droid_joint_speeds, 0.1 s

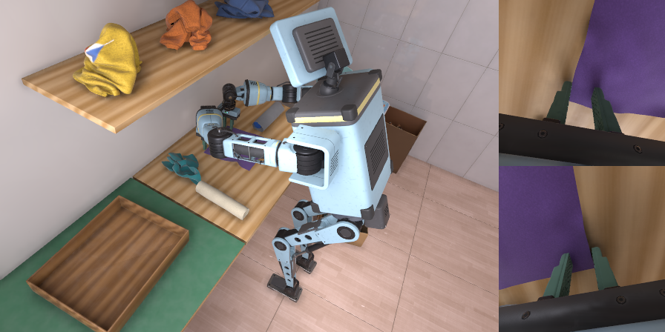R joints 88 13 -63 58 -123 91 121, 612 -131 18, -2 0 -100, 99 12 -2, 29. L joints 103 10 -95 59 83 -77 -32, 591 73 17, -4 1 -100, -99 -13 3, 29. Torso joints 398. Base. Camera -139 1115 1149, 31 -65 -69, -85 -51 10

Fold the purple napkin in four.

[0.00, -0.01, 0.00, -0.03, 0.00, -0.01, -0.01, 0.74, 0.00, -0.01, 0.00, -0.02, 0.00, 0.00, -0.02, 0.73, 0.000, 0.000, 0.000, 0.00]
